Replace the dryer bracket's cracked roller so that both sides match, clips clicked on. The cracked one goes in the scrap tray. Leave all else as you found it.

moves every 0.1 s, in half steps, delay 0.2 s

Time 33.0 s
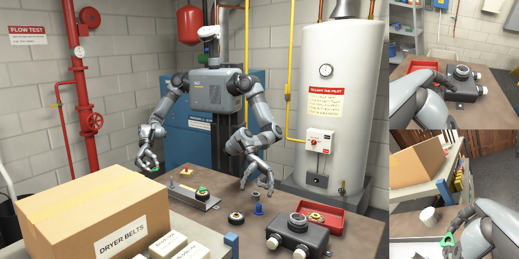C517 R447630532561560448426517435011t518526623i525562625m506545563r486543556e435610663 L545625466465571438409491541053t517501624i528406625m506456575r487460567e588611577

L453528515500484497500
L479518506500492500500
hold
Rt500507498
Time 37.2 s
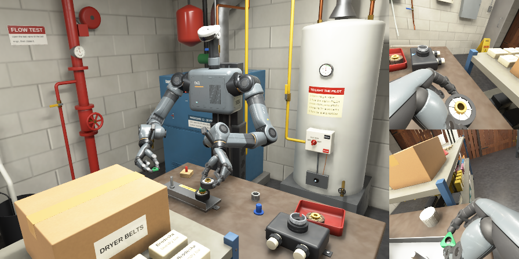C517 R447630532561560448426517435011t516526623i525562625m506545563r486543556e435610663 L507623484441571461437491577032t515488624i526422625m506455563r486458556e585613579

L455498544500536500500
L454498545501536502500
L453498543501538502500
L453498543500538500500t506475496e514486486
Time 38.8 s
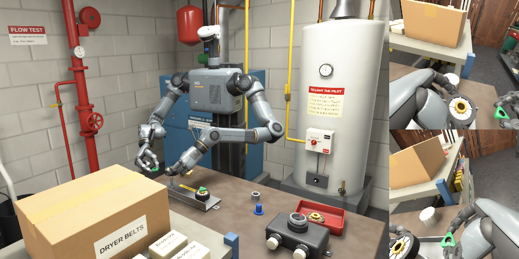C517 R447630532561560448426517435011t516526623i525562625m506545563r486543556e435610663 L472628520435571527529491595032t517488624i526422625m506455563r486458556e590606572

L501498502
hold
L499504498
L497508497
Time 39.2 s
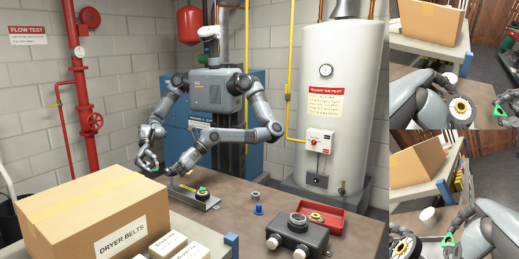C517 R447630532561560448426517435011t516526623i525562625m506545563r486543556e435610663 L471628520435571527530491595032t517488624i526422625m506455563r486458556e590606572

L497510500
L500510500
L500512500
L500510500
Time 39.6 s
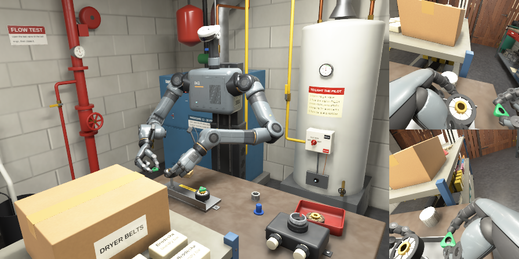C517 R447630531561560448426517435011t516526623i525562625m506545563r486543556e435610663 L471630520435571527530491595032t517488624i526422625m506455563r486458556e589607572

L501510502
L500514500
L499512498
L500510500
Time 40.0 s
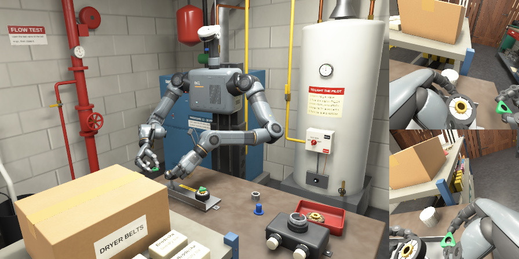C517 R447630532561560448426517435011t516526623i525562625m506545563r486543556e435610663 L471632520435571527530491595032t517488624i526422625m506455563r486458556e589607573

L500510500
L500512500
L500512500
L500512500
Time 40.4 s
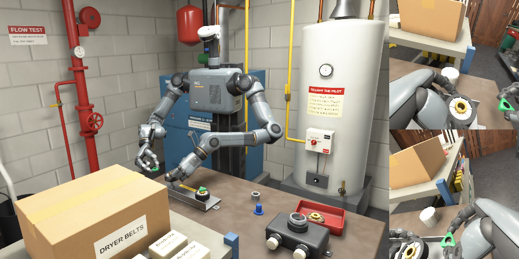C517 R447630532561560448426517435011t516526623i525562625m506545563r486543556e435610663 L471634520435571527530491595033t517488624i526423625m506455563r486458556e589608573

L500510500
L500510500
L500510500
L500512500e503498497
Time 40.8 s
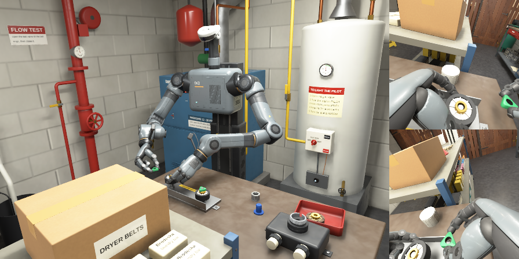C517 R447630532561560448426517435011t516526623i525562625m506545563r486543556e435610663 L471637520435571527530491595033t517488624i526423625m506455563r486458556e589608574

L500512500
L500510500
L500510500
L500510500
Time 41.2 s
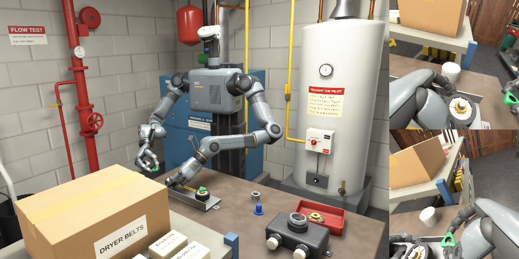C517 R447630532561560448426517435011t516526623i525562625m506545563r486543556e435610663 L471639520435571527530491595033t517488624i526423625m506455563r486458556e589608574

L500510500
L500510500
L500508500
L500500500t503475496
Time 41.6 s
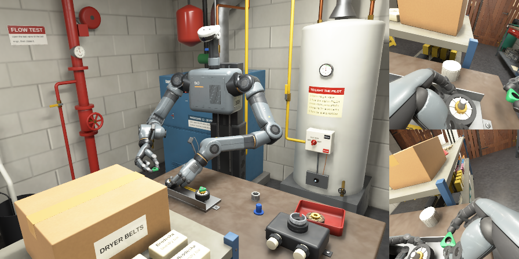C517 R447630532561560448426517435011t516526623i525562625m506545563r486543556e435610663 L471641520435571527530491595033t517488624i526423625m506455563r486458556e589609575

hold
hold
hold
L500500500
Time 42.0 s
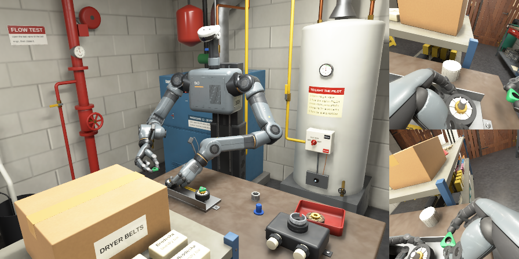C517 R447630532561560448426517435011t516526623i525562625m506545563r486543556e435610663 L471641520435571527530491595033t517488624i526423625m506455563r486458556e589609575

hold
Lt502481498i498518497
Lt501493500i500506500
Lt500501500i500499500
Lt500501500i500499500
Lt500502500i500499500
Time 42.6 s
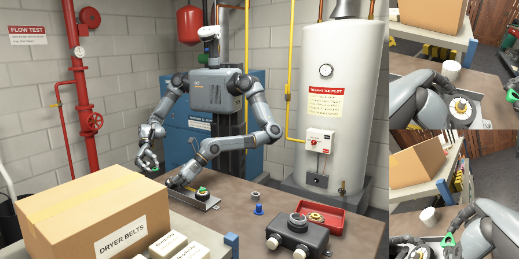C517 R447630532561560448426517435011t516526623i525562625m506545563r486543556e435610663 L471641520435571527530491595034t517489624i526421625m506455563r486458556e589609575

L498500501t500502500i500498500
Lt501505500i501494500m500500502r500501502
Li501493500m500501506r500501505
L500500500t500503500m500502507r500500506
Lm500501507r500501506
L500496500m500500505r500501505
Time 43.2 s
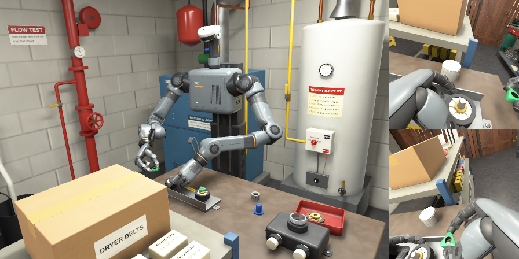C517 R447630532561560448426517435011t516526623i525562625m506545563r486543556e435610663 L471641520435571527530491595041t517493624i527416625m506455565r487458557e589609575

L500482500t500499500m500499504r500501504
L502464499i500498500
L512450493500502500500
L523446487
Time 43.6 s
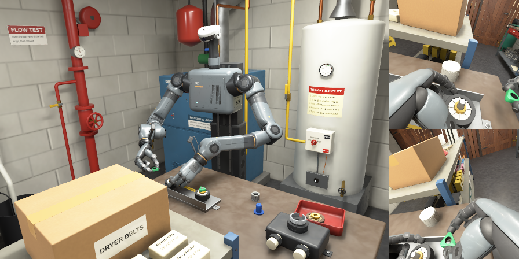C517 R447630532561560448426517435011t516526623i525562625m506545563r486543556e435610663 L471640520435571527530491595044t517495624i527413625m506457573r487459565e589609574

L530462483i500501500
L530480483
L520494489
hold
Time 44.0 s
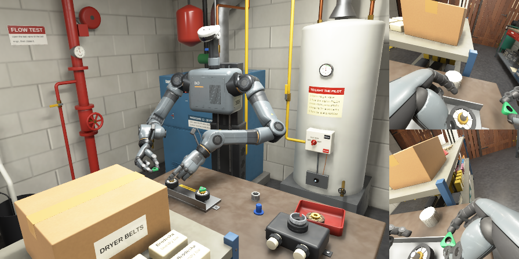C517 R447630532561560448426517435011t516526623i525562625m506545563r486543556e435610663 L474631518435571528531491595044t517495624i527412625m506456575r487459566e593605571

hold
hold
Li500499500
Lt500504500i501494500
